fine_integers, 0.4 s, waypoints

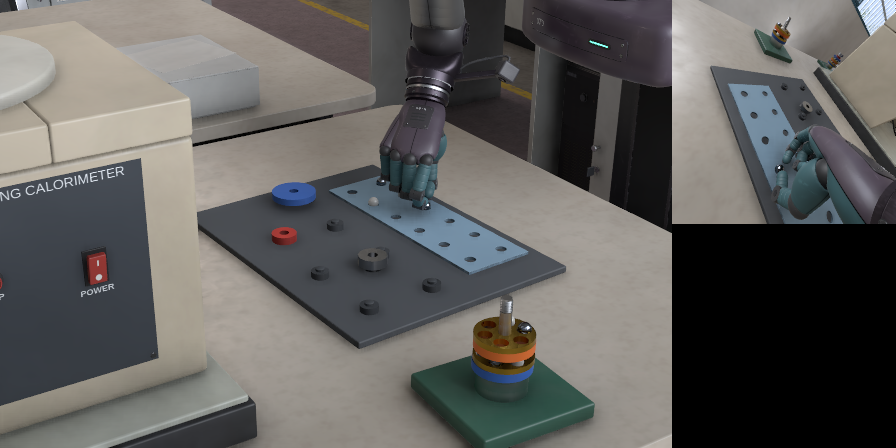R 327 -38 17, 0 0 -100, 75 66 0, 4, tips 18 33 107, 19 60 108, 7 44 74, -10 40 66, -22 39 60. Base. Camera 1063 1105 631, -42 -80 -43, -88 47 -1
32669,-3752,1723,-12866,-28654,-19,373,1769,3320,10666,1866,6016,10831,666,4371,7397,-980,4046,6596,-2154,3879,5965,0,0,0

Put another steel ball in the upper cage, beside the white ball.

32663,-3763,980,-13113,-28585,-7,152,1761,3209,10596,1823,5594,10767,666,4375,7410,-983,4046,6503,-2133,3874,5970,-49,-67,-2
